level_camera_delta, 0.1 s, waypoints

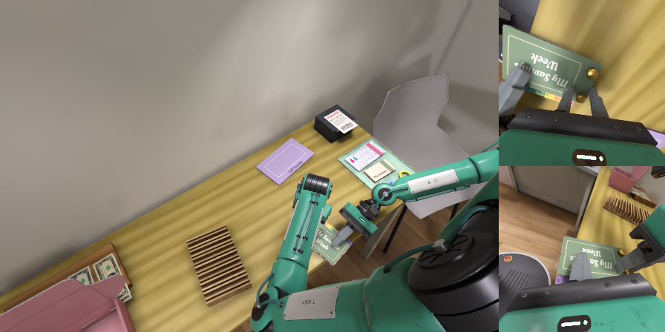R 217 954 410, -71 49 -51, -70 -43 56, 0. L 141 957 483, 0 100 0, -83 0 56, 32. Base. Camera 983, -5 80 60, 100 6 0

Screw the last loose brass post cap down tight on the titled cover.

R500503500500500500500 L501503501501469500499 B500500500
